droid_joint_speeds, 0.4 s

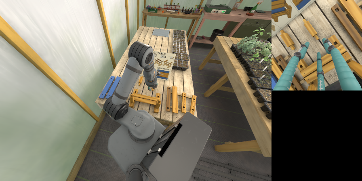R joints -13 97 37 121 105 2 45, 266 -396 119, 7 -38 -92, -82 -55 17, 57. Torso joints 786. Base. Camera -9 117 832, 41 -42 -81, -72 -70 0

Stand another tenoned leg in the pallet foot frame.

[-0.29, 0.44, 0.40, -0.44, 0.30, 0.49, -0.10, 0.55, 0.001, 0.000, 0.000, 0.000]
